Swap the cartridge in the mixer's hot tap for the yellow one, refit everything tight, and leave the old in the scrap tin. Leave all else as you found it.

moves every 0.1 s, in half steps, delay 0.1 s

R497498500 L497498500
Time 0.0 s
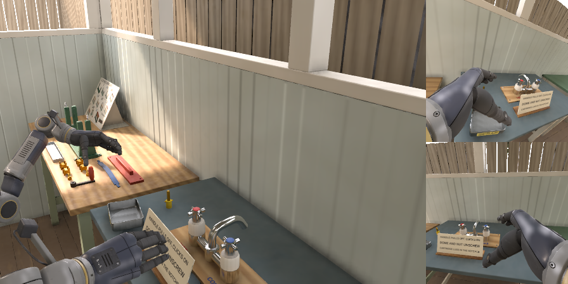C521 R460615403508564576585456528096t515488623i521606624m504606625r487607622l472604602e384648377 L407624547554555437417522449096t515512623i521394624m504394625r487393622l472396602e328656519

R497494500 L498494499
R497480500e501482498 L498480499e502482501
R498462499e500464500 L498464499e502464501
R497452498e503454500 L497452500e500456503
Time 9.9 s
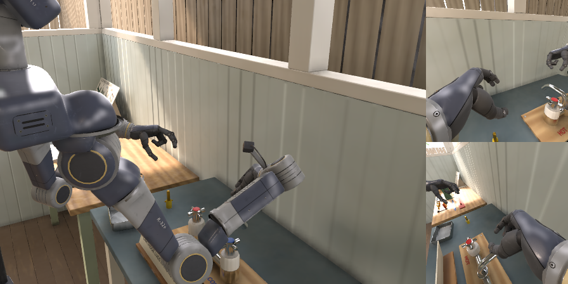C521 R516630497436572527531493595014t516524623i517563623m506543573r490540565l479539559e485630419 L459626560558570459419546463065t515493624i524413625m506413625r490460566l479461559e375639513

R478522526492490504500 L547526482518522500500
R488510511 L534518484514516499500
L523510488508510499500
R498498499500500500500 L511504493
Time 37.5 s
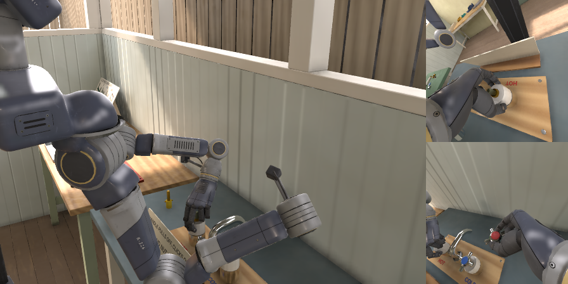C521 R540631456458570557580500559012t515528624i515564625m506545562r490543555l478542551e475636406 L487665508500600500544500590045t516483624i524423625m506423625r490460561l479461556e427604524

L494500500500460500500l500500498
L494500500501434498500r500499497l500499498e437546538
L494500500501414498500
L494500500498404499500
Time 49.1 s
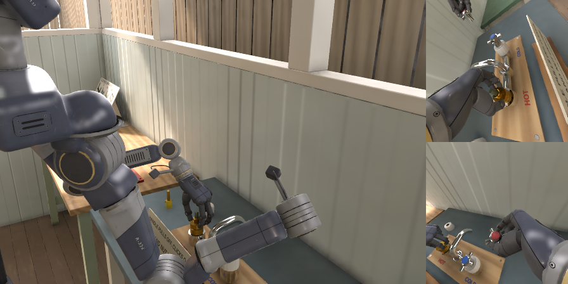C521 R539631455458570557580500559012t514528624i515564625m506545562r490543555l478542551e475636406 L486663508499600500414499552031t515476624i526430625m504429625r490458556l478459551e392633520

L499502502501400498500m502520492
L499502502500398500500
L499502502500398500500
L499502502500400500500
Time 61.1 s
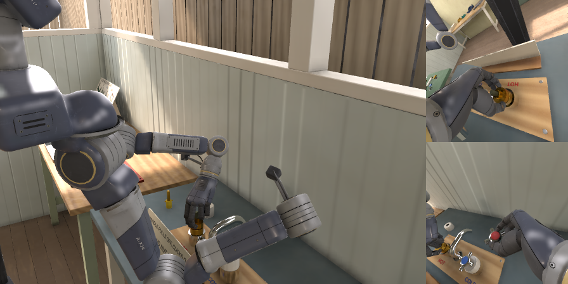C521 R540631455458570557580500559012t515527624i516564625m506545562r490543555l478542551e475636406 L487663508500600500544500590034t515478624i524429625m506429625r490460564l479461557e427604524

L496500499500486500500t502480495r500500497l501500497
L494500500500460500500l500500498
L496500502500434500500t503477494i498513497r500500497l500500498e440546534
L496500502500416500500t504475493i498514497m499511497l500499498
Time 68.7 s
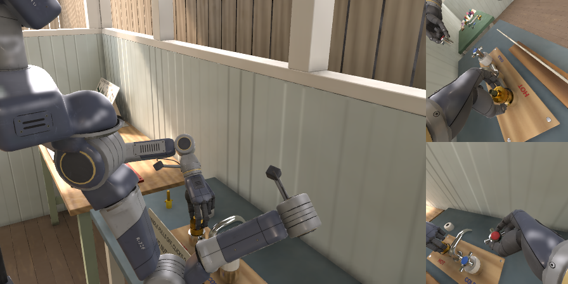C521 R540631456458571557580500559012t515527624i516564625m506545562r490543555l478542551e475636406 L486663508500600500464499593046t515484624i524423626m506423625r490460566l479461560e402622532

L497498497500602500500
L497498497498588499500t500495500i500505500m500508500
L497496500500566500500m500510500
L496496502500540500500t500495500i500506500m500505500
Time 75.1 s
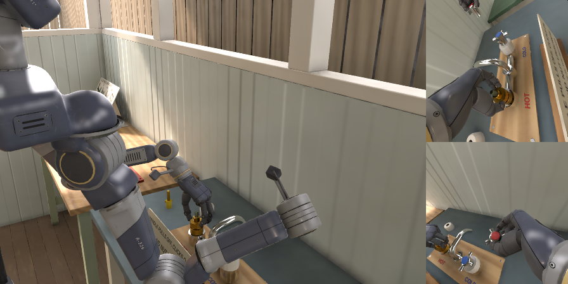C521 R540631455458570557580500559012t514527624i516564625m506545562r490543555l478542551e475636406 L486662508500600500409500541033t514477624i524430625m506429625r490458557l478459552e391630527

L497502500503400500500
L496502502502400501500
L497502500500400500500
L497502500502400501500
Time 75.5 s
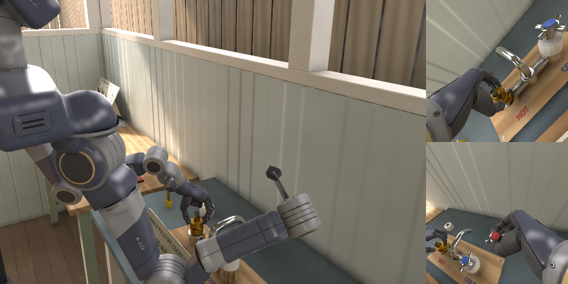C521 R540631455458570557580500559012t514527624i516564625m506545562r490543555l478542551e475636406 L486662508500600499406500466033t514477624i524430625m506429625r490458556l478458551e388637515

L496500502502404501500
Rt507538483i507462479 L497500500501426498500e556482492
L497498500501452498500
L496494502500476500500
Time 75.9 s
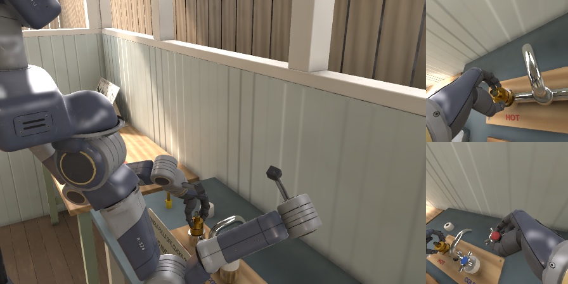C521 R540631455458570557580500559012t515527624i516564625m506545562r490543555l478542551e475636406 L487662508501600500443501418033t515477624i524430625m506429625r490458556l478458551e399635511

L497490500
L497482500
L496478499
L496484499
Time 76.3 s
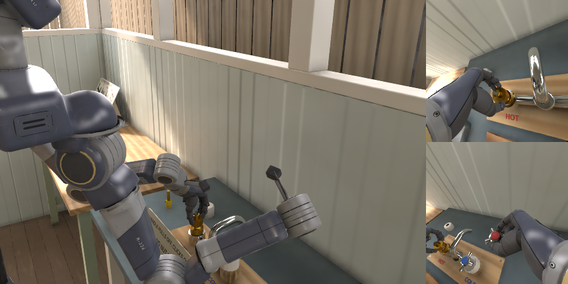C521 R540631455458570557580500559012t516527624i515564625m506545562r490543555l478542551e475636406 L487659508501600500449500414033t515477624i524430625m506429625r490458556l478458551e402633511

hold
hold
hold
hold
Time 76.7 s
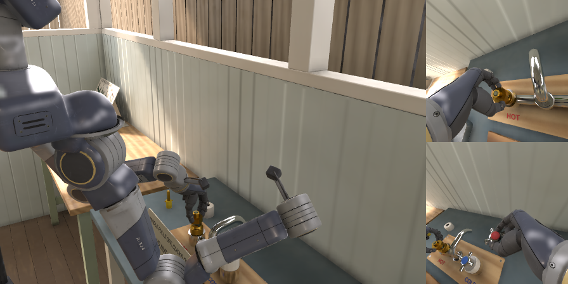C521 R540631455458570557580500559012t516527624i515564625m506545562r490543555l478542551e475636406 L486658508500600500449500414033t515477624i524430625m506429625r490458556l478458551e403633511

hold
L499496502
hold
Rt504538483
hold
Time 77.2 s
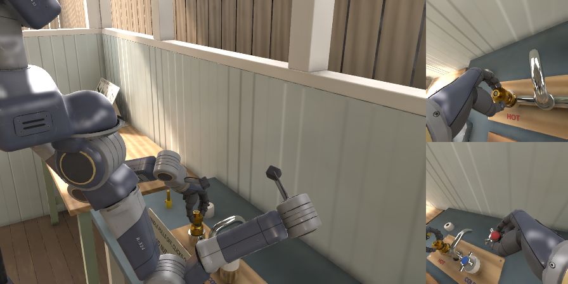C521 R540631455458570557580500559012t516527624i515564625m506545562r490543555l478542551e475636406 L487658508500600500449500414033t515477624i524430625m506429625r490458556l478458551e403633511

hold
L497480500500502500500
L497458503
L505444512500504500500
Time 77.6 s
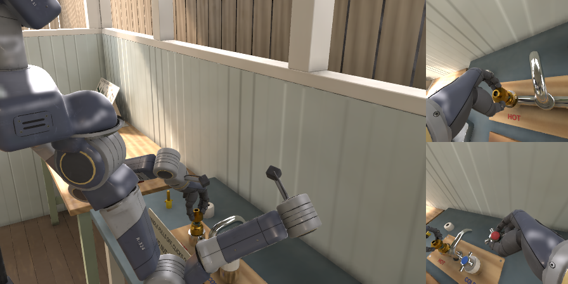C521 R540631455458570557580500559012t515527624i515564625m506545562r490543555l478542551e475636406 L487655508500600500448500415033t515477624i524430625m506429625r490458556l478458551e403632512

L516444524500506500500
L533470548500506500500
L547500568500506500500
L553514576500506500500
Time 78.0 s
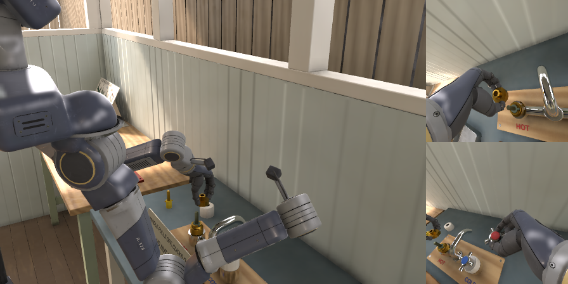C521 R540631455458570557580500559012t515527624i515564625m506545562r490543555l478542551e475636406 L493647516500600500445500417033t515477624i524430625m506429625r490458556l478458551e409628515

L555518575500506500500
L550532568e518476523
L540550558500506497500
L526572540501508498500
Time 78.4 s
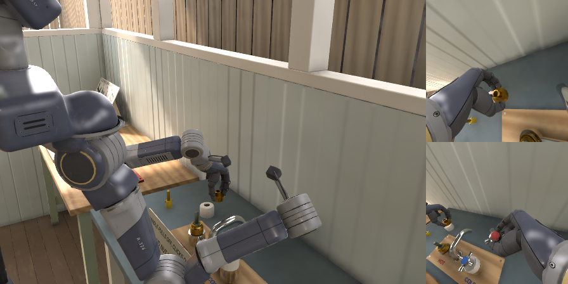C521 R540631456458570557580500559012t515527624i515564625m506545562r490543555l478542551e475636406 L505653532499600500441500419033t515477624i524430625m506429625r490458556l478458551e413623520

L512586523501506498500
L502588507501504498500
L497580500500504497500
L497560497
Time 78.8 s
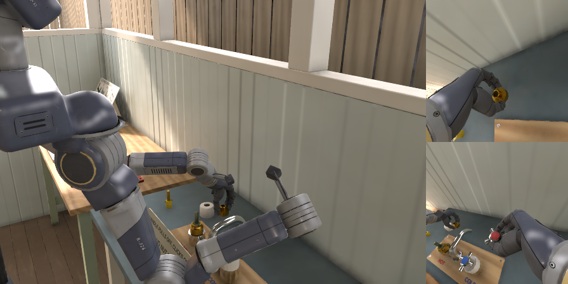C521 R540631455458570557580500559012t515527624i515564625m506545562r490543555l478542551e475636406 L508671536499600500438500422033t515477624i524430625m506429625r490458556l478458551e412624519

L496542499501502498500
L497528500
L497520500500500500500t502479494i499511497m499510497r500499500
Rt503538483 Lt501493499i500504499m500503499
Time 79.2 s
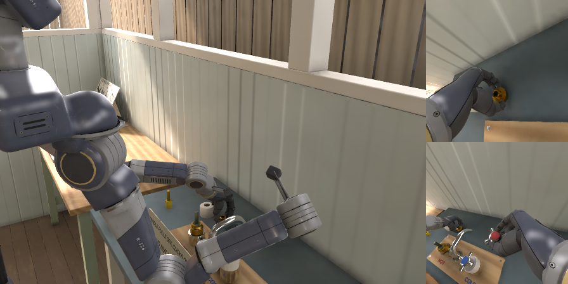C521 R540631455458570557580500559012t515527624i515564625m506545562r490543555l478542551e475636406 L508680536500600500437500423033t515477624i524430625m506429625r490458556l478458551e411625517

L496500499t500501500i500499500m500499500r500501500
Lt500502500i500498500m500498500r500501500
Lt500503500i499497500m500497500
Lt500503500i500496500m500496500
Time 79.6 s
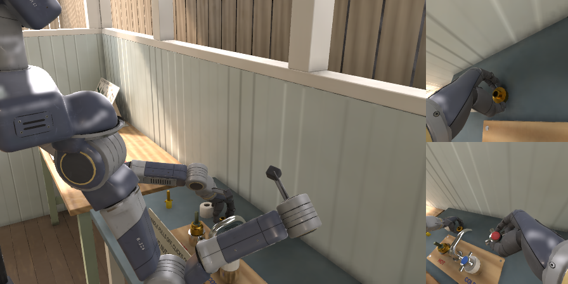C521 R540631455458570557580500559012t513528624i515564625m506545562r490543555l478542551e475636406 L508681536500600500437500422038t515480624i524428625m506427625r491458556l478458551e411626517

Lt500508500i500491500m500492500r500501502l500501504
Lm500494500r500501506l500501503
Ll501502505
Lt500501500i500499500l500500503
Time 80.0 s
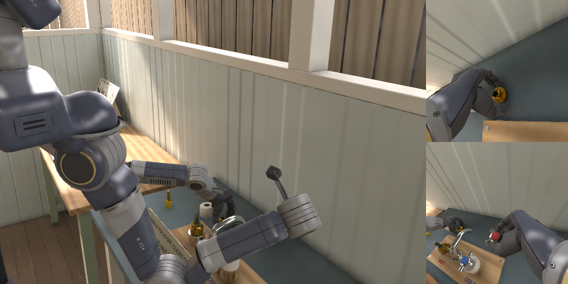C521 R540631455458570557580500559012t513528624i515564625m506545562r490543555l478542551e475636406 L508681536500600500437500422053t515487624i524419625m506419625r491459560l478459554e411626517

Lr500500502l500500503
Lr500500502l500500502
Rt507538483
Lr499500502l500500501
Lr499500502l500500501
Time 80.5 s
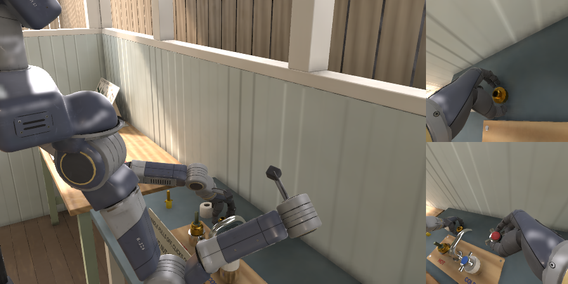C521 R540631455458570557580500559012t513528624i515564625m506545562r490543555l478542551e475636406 L508681536500600500437500422054t515488624i524419625m506419625r491459563l478460558e411626517

L497496500r500500502
L497478500
L497454500l501501501
L497430500
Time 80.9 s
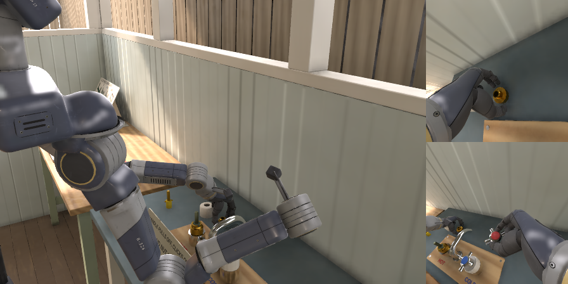C521 R540631455458570557580500559012t515527624i515564625m506545562r490543555l478542551e475636406 L508679536500600500437500422054t515488624i524419625m506419625r490460566l478460559e411625517

L496412499498500499500t500496500i500504500m500504500e505484519
L491404492494502492500t500488500i500512500m500512500
L482408485486504486500t500488500i500512500m500512500
L473422480481506482500t501497500i500501500m500501500
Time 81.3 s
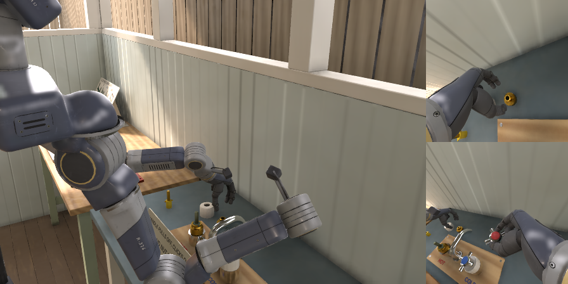C521 R540631455458570557580500560012t515527624i515564625m506545562r490543555l478542551e475636406 L508661535503600498436501423044t515483624i524424625m506424625r490460566l479461560e411624521

L470434477480506478500t501492499i499503499m500502499r500500498l500500498
L466448472477506475500t500501500i500501500m501500500r499500500l500499500
L463458466477508475500t500497499i500505499m500504499l500499500
L458468462477508475500t500500501i500502500m500502500r500500501l500500501
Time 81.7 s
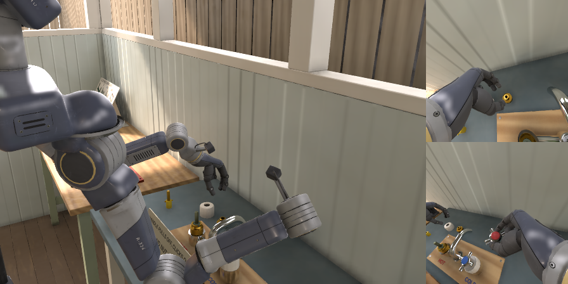C521 R540631455458570557580500560012t515527624i515564625m506545562r490543555l478542551e475636406 L502646529519597482433500426030t515475624i524430625m506429625r490460565l479461559e402629520

L455478460477506475500t500497500i500501500m500501500
L451488456475506477500t500492499i499502500m500502500r500500498l500500498
L448496453477508478500t500498499i500500501m500500501r500501500l501500500
L451506453478508479500t500503501r500500501
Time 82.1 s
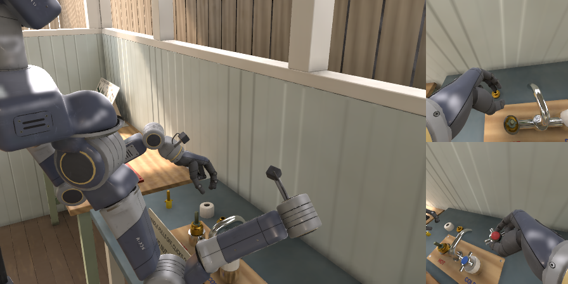C521 R540631455458570557580500560012t515527624i515564625m506545562r490543555l478542551e475636406 L493641519535586464429500429025t515472624i523432625m506432625r490460565l478461559e389638513

L458516457480506480500t500505501l500500501
L475534471488502487500
L490552484494500495500
L499554492
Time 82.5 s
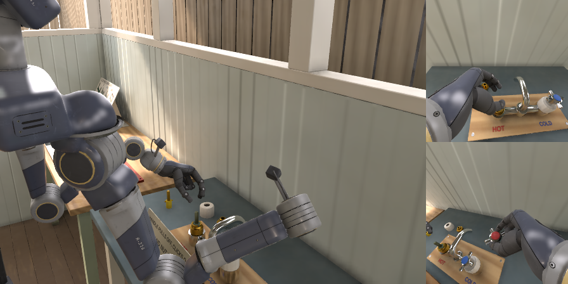C521 R539631455458570557580500559012t515527624i515564625m506545562r490543555l478542551e475636406 L485644510545575452426501432028t515475624i524432626m506431626r490460566l478461559e375643499

L501546496
L500534497
L498522499
L497510500
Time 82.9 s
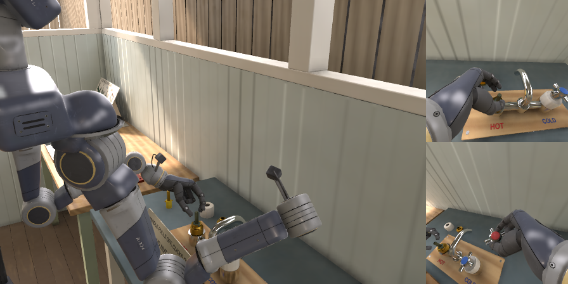C521 R540631456458570557580500559012t515527624i515564625m506545562r490543555l478542551e475636406 L486654509545574451426500432028t515475624i524432626m506431626r490460566l478461559e372643494

hold
hold
Lt500495500i500506500m500505500
Lt500494500i500507500m500506500
Li500507500m500506500
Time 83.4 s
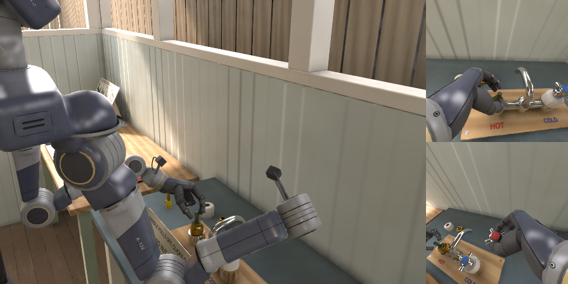C521 R540631455458570557580500559012t515527624i515564625m506545562r490543555l478542551e475636406 L486656509545574451426500432026t515474624i524433626m506432626r490460566l478461559e372643494

Lt500495500i500507500m500506500
Lt500496500i500507500m500506500
Lt500496500i500508499m500506499
Lt500495500i500507499m500506500
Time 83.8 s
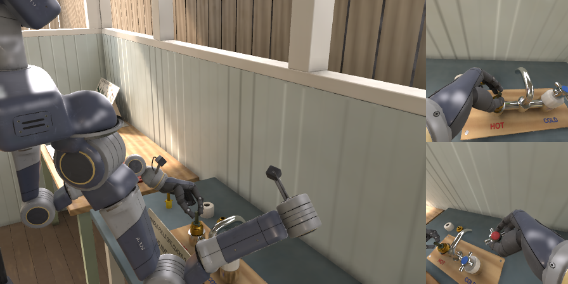C521 R540631455458570557580500559012t515527624i515564625m506545562r490543555l478542551e475636406 L486656509545575451426500432010t515467625i524443626m506441626r490460566l478461559e372643494

Lt499500500i500502499m500505500
Lt500497499i499503499m500501500
Lt500491497i498505498m500502498r500500499
Lt501485496i498507498m499504497r500500497l501500498
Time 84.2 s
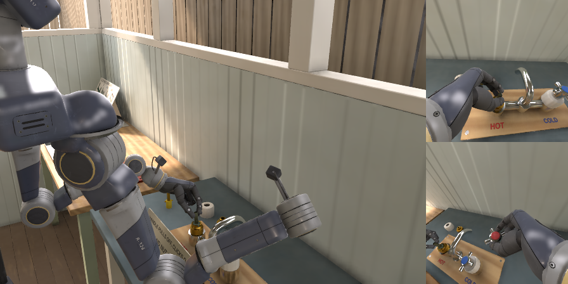C521 R540631455458570557580500559012t515527624i515564625m506545562r490543555l478542551e475636406 L486656509545575451426500432007t515468625i524446626m507445626r490460566l478461559e372643494

Lt502483495i498509497m499506497
Lr500500497l501500497
Li498510496m500507497r500500497
Li497510496r500500497l501500498
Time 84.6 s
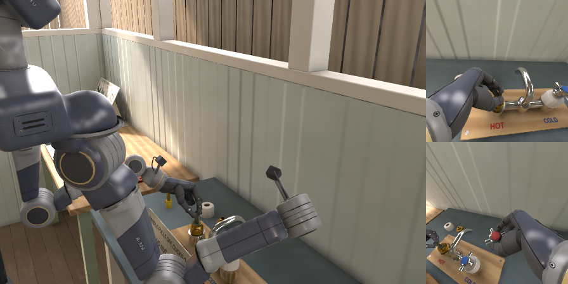C521 R540631455458570557580500559012t515527624i515564625m506545562r490543555l478542551e475636406 L486656509545575451426500432004t515465625i525446626m506445625r490460563l479461557e372643494

Lr500500497l500500498
hold
L497496500r500499497l500500498
L497484500
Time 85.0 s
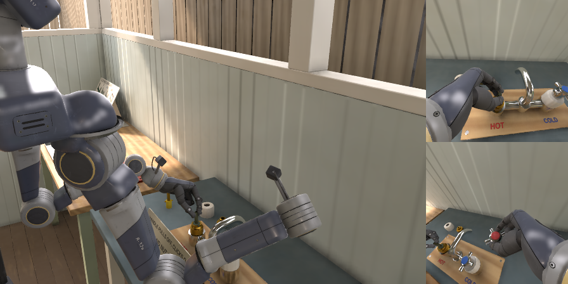C521 R540631455458570557580500559012t515527624i515564625m506545562r490543555l478542551e475636406 L486656509545575451426500432004t515465625i524446626m506445625r490460560l479460554e372643494

L497468500r500499498l500499498
L496446499
L492432501r500499498
L472434515500502500500l500499499
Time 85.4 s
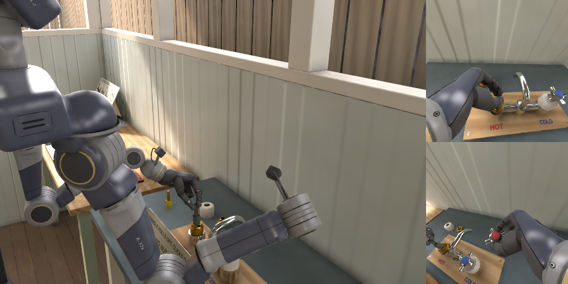C521 R540631455458570557580500559012t515527624i515564625m506545562r490543555l478542551e475636406 L486647509545575451426500432004t515465625i524446626m506445625r490459557l478459552e373643496

L449448530500504500500
L427472543498504499500r499498499l500499499
L412496554498504499500
L407506558500504500500
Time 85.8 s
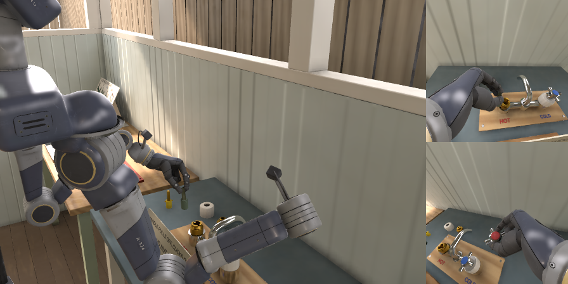C521 R540631455458570557580500560012t515527624i515564625m506545562r490543555l478542551e475636406 L473638516544574450425500434004t515465625i524446626m506445625r490457556l478458551e373643496

L407506555500506500500
L408506553500506500500
L408506556500504500500
L407506558500504500500
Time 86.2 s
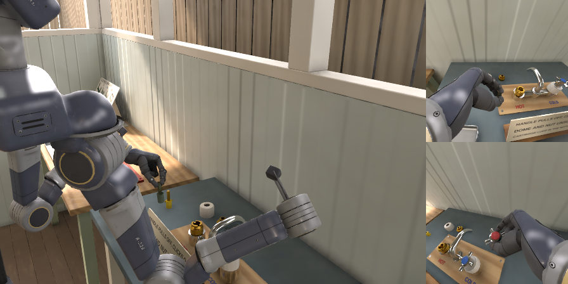C521 R540631455458570557580500559012t515527624i515564625m506545562r490543555l478542551e475636406 L453639529543574449423501436004t515465625i524446626m506445625r490457556l478458551e369644488

L408508556499506502500
L411516556
L415528554500504500500
L425544546500506500500
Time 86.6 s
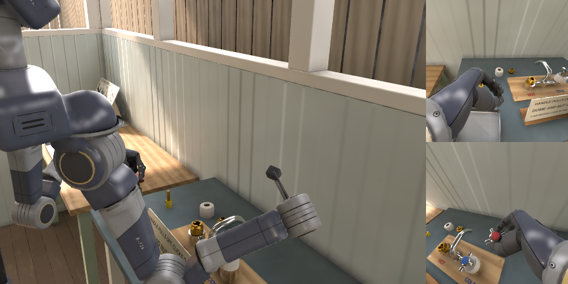C521 R540631456458570557580500559012t515527624i515564625m506545562r490543555l478542551e475636406 L433643541542574447421500438004t515465625i524446626m506445625r490457556l478458551e371644489

L437556538
L454552527502502501500
L472536515502502501500
L486518507
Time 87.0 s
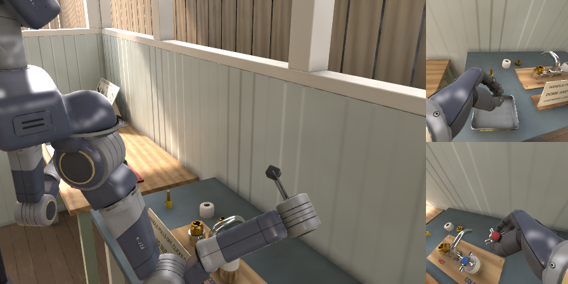C521 R539631456458571557580500559012t515527624i515564625m506545562r490543555l478542551e475636406 L421653549540574446419501441004t515465625i524446626m506445625r490457556l478458551e371644491

hold
hold
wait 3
L498500499
hold
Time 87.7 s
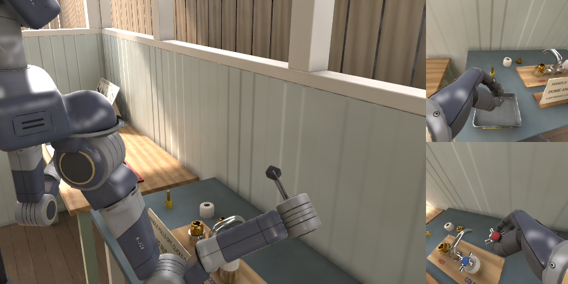C521 R539631456458570557580500559012t515527624i515564625m506545562r490543555l478542551e475636406 L420655549540575446419500441004t515465625i524446626m506445625r490457556l478458551e371644492

hold
L497520497
L497542497
L498548499
L498544499500500500500
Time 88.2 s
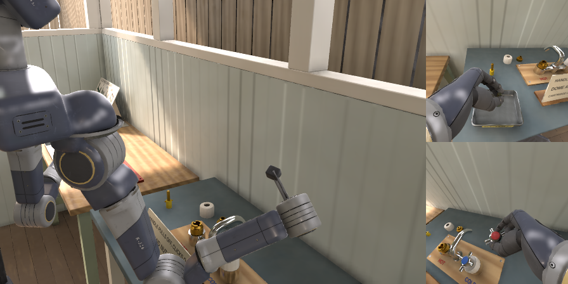C521 R539631456458570557580500559012t515527624i515564625m506545562r490543555l478542551e475636406 L420661549540574446419500441004t515465625i524446626m506445625r490457556l478458551e371644490

L498534499
L498522499t502489496i498507497m499505497
L497512500t501496499i499502499m500502499
Lt500501500i500499500m500499500
